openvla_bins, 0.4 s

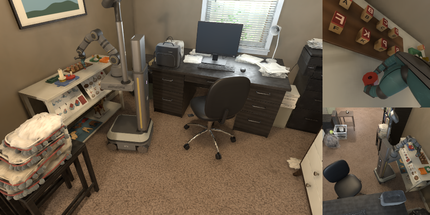R -824 -434 2102, 23 88 42, -45 -28 85, 16, tips 13 19 104, 13 57 105, 5 37 54. Base. Camera 1644, 0 -83 -56

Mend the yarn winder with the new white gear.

130 124 126 103 112 231 2 128 128 128 128 128 128 128 128 127 128 128 128
